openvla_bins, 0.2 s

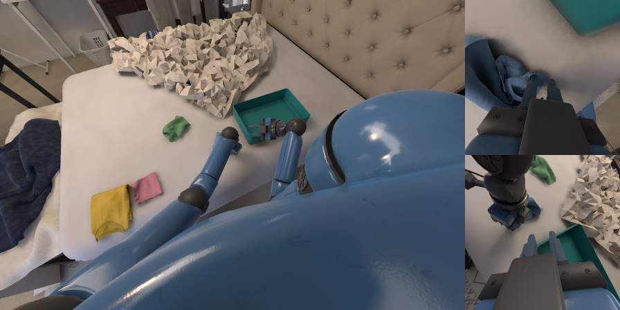R 97 -121 770, -67 -6 74, -4 -99 -12, 28. L 4 -23 895, 7 29 96, 83 52 -21, 24. Base. Camera 809, 0 -47 -88

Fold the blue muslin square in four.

128 128 128 128 128 128 76 131 131 129 135 118 131 65 128 128 128
